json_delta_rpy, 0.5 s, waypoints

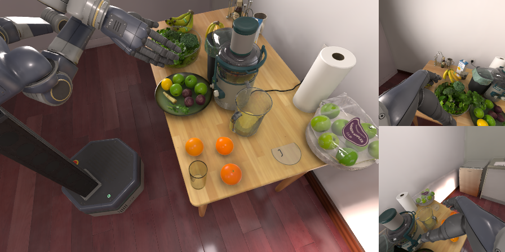R 334 -460 496, 70 -13 -70, -19 -98 -2, 95, tips 37 1 125, 22 110 122, 4 111 125, -13 109 121, -28 104 102. L 614 61 400, -3 -69 -72, -100 8 -4, 96, tips 15 12 123, 21 -106 124, 4 -106 125, -13 -107 122, -28 -104 102. Camera 17 -818 824, 40 35 -85, 62 -79 -4

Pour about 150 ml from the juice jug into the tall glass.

{"right": {"position": {"x": -0.1, "y": -0.1, "z": 0.0}, "rotation": {"roll": 0.0, "pitch": -0.1, "yaw": 0.0}, "grip": 0.31, "thumb": {"thumb_x": 23.0, "thumb_y": 101.2, "thumb_z": -49.3}, "index": {"index_x": 4.9, "index_y": 29.3, "index_z": -21.1}, "middle": {"middle_x": 0.9, "middle_y": 39.2, "middle_z": -20.3}, "ring": {"ring_x": -5.1, "ring_y": 33.5, "ring_z": -20.8}, "little": {"little_x": -11.0, "little_y": 14.6, "little_z": -12.6}}, "left": {"position": {"x": 0.0, "y": -0.1, "z": -0.1}, "rotation": {"roll": 0.0, "pitch": -0.1, "yaw": 0.0}}}
